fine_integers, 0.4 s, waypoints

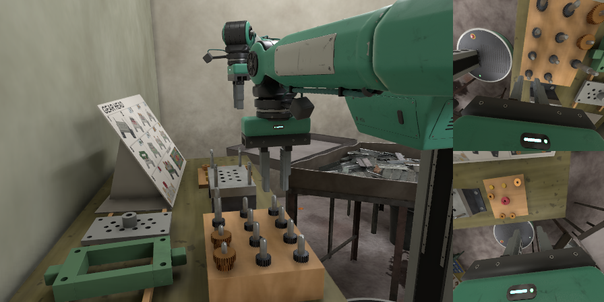R 421 -289 1048, 1 1 -100, 0 -100 -1, 36. L 450 155 948, 0 1 -100, 100 -7 0, 22. Camera 617 655 1141, -15 -96 -24, -99 17 -4
42076,-28869,104825,-31356,10,-159,3592,45010,15478,94775,-22919,-21406,-83,2238

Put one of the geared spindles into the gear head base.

42064,-28871,104828,-31365,7,-158,3592,45206,15483,91331,-22901,-21518,-55,2238
